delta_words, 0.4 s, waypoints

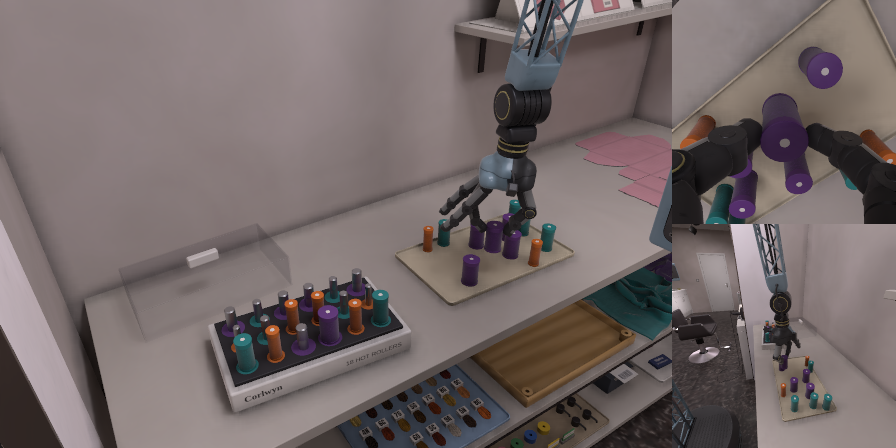R 322 614 979, -7 100 2, -97 -7 23, 32, tips 0 -29 175, 30 106 171, 0 26 178, -30 114 165. Camera 750, -3 52 86, 100 5 0

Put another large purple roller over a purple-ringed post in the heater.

R left 83 up 47 near 28 tipaway 0 close 15t500511497i500502498m500484495r500487508
